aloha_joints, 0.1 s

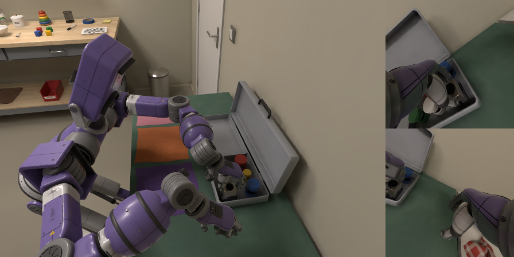R joints 138 66 -84 105 -104 76 -140, 578 -292 953, 0 0 -100, 100 1 0, 57, tips 15 11 124, 24 83 125, 7 83 125, -10 40 66. L joints 127 2 -85 74 53 -92 85, 626 -77 864, -1 0 -100, -97 -26 1, 44, tips 15 -17 124, 24 -76 126, 6 -76 125, -10 -43 56. Torso joints 263. Base. Camera 535 -638 1613, -7 77 -64, 100 9 0
[2.214, 0.039, -1.487, 1.300, 0.917, -1.608, 1.481, 0.46, 0.015, -0.017, 0.124, 0.024, -0.076, 0.126, 0.006, -0.076, 0.125, -0.010, -0.043, 0.056, 2.416, 1.150, -1.460, 1.830, -1.818, 1.335, -2.447, 0.60, 0.015, 0.011, 0.124, 0.024, 0.083, 0.125, 0.007, 0.083, 0.125, -0.010, 0.040, 0.066, 0.263, 0.000, 0.000, 0.000]

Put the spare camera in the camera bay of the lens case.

[2.225, 0.040, -1.502, 1.300, 0.931, -1.599, 1.488, 0.31, 0.017, -0.044, 0.118, 0.023, -0.063, 0.123, 0.005, -0.064, 0.122, -0.010, -0.042, 0.056, 2.416, 1.150, -1.460, 1.830, -1.819, 1.335, -2.446, 0.60, 0.015, 0.011, 0.124, 0.024, 0.083, 0.125, 0.007, 0.083, 0.125, -0.010, 0.040, 0.065, 0.263, 0.000, 0.000, 0.000]
